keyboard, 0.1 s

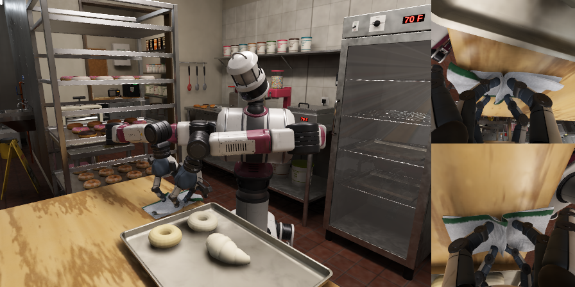R -168 428 951, 12 99 2, 65 -9 75, 32, tips 0 -26 145, 23 98 133, 0 24 147, -23 101 131. L -120 432 897, -30 93 23, -66 -2 -75, 11, tips 0 16 144, 23 -100 131, 0 -12 145, -23 -101 131. Camera 1350, 0 24 97, 100 0 0

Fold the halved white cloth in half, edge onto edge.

R> w1 j1 z6 L> z3
